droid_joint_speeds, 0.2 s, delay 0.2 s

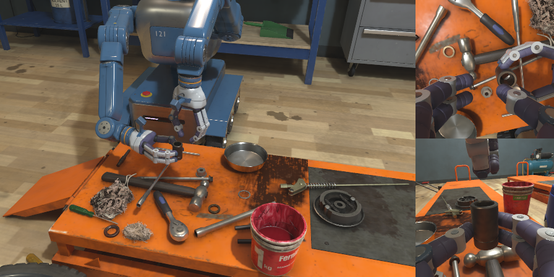R joints 97 -18 54 111 -69 -50, 662 171 307, 20 98 -7, 98 -20 0, 22, tips 0 -19 144, 12 20 146, -12 20 146. L joints 129 0 60 3 -64 72, 672 211 379, 6 -4 -100, -30 -95 2, 27, tips 0 22 146, 12 -21 146, -12 -22 146. Torso joints 73. Camera 1471 439 885, -83 -18 -53, -22 98 1

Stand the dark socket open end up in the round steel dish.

[0.00, 0.00, 0.00, 0.00, 0.00, 0.00, 0.95, 0.000, 0.000, 0.000, 0.000, 0.000, 0.000, 0.000, 0.000, 0.000, -0.01, -0.07, 0.00, 0.02, 0.00, 0.10, 0.79, 0.000, 0.000, 0.000, 0.000, 0.000, 0.000, 0.000, 0.000, 0.000, 0.000]
